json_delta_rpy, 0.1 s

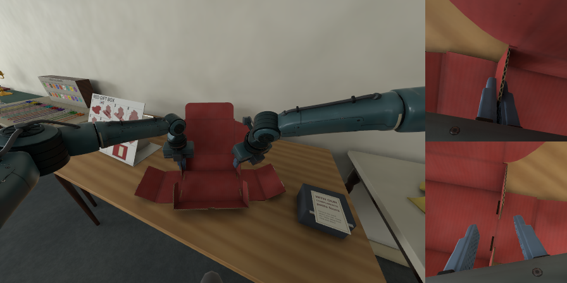R 522 -113 905, 45 9 -89, 39 -92 10, 48. L 576 124 834, 12 0 -99, 2 -100 0, 2. Base. Camera 119 -1 1244, 85 0 -53, -1 -100 0

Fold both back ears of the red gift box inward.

{"right": {"position": {"x": -8.3, "y": 0.5, "z": 1.5}, "rotation": {"roll": -2.9, "pitch": 3.3, "yaw": 9.7}, "grip": 0.73}, "left": {"position": {"x": -4.1, "y": 0.5, "z": -2.6}, "rotation": {"roll": 0.0, "pitch": -4.2, "yaw": 0.0}, "grip": 0.00}}
